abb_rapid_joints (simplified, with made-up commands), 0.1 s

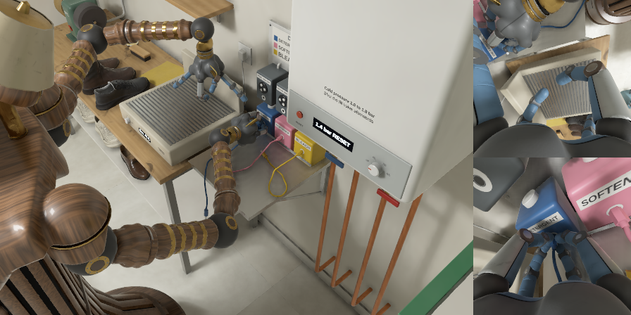R joints -5 52 -69 72 -9 -51 -123, 855 313 914, 84 38 -38, -30 -26 -92, 7, tips 0 -9 175, 13 9 177, -2 18 179, -12 -1 178. L joints 62 95 -83 102 -84 96 -98, 666 382 1092, 0 0 -100, -75 -66 0, 28, tips 0 23 163, 146 0 157, 0 -24 163, -145 0 159. Torso joints 307. Base. Camera 144 -917 2115, 31 64 -70, 88 -47 -4
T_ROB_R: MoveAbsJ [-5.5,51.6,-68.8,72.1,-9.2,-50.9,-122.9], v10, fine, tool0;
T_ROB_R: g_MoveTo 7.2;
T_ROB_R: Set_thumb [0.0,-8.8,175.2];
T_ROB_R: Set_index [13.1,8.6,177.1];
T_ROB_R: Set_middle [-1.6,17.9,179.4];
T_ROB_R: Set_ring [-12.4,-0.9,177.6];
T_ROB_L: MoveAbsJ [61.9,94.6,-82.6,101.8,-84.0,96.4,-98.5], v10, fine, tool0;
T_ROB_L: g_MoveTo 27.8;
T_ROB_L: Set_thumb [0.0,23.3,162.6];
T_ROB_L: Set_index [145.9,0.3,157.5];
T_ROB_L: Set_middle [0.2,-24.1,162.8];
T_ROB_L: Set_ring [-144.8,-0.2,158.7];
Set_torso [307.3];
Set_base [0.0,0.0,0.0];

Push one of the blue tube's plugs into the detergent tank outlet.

T_ROB_R: MoveAbsJ [-6.2,52.2,-68.4,70.1,-9.1,-49.7,-122.5], v80, fine, tool0;
T_ROB_R: g_MoveTo 0.0;
T_ROB_R: Set_thumb [0.0,8.2,164.2];
T_ROB_R: Set_index [-15.9,3.6,158.1];
T_ROB_R: Set_middle [-0.6,-14.1,159.4];
T_ROB_R: Set_ring [16.6,0.1,158.6];
T_ROB_L: MoveAbsJ [61.8,94.6,-82.6,101.6,-84.1,96.3,-99.0], v10, fine, tool0;
T_ROB_L: g_MoveTo 32.9;
T_ROB_L: Set_thumb [0.0,27.3,162.6];
T_ROB_L: Set_index [145.9,0.3,157.4];
T_ROB_L: Set_middle [0.2,-28.1,162.8];
T_ROB_L: Set_ring [-146.6,-0.2,157.0];
Set_base [-0.1,0.0,0.0];
